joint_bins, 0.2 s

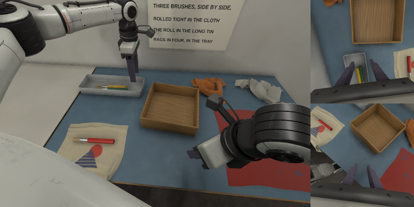R joints 69 28 -74 129 65 -92 44, 353 -9 121, 21 27 -94, 78 -62 0, 39. L joints 97 41 -102 63 98 -86 -50, 582 346 133, 0 0 -100, -94 -33 0, 60. Torso joints 377. Base. Head 25 48. Camera 141 34 524, 61 28 -74, 42 -91 0

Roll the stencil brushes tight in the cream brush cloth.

128 128 128 128 128 128 128 77 127 130 128 127 127 128 125 120 128 128 128 128 128 128
